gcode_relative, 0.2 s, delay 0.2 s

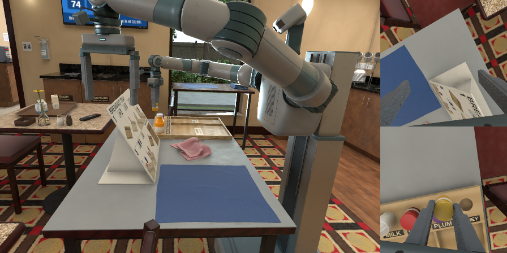R 633 -468 122, 0 0 -100, -35 -93 0, 33. L 717 323 313, 0 0 -100, 94 -35 0, 128. Base. Camera 565 1004 448, -10 -95 -30, -99 9 5

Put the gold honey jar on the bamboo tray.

T1 G91 G1 X-6.9 Y-10.2 Z-14.6 A0.0 B0.0 C0.0 S29.8
T2 G91 G1 X0.1 Y-0.3 Z0.0
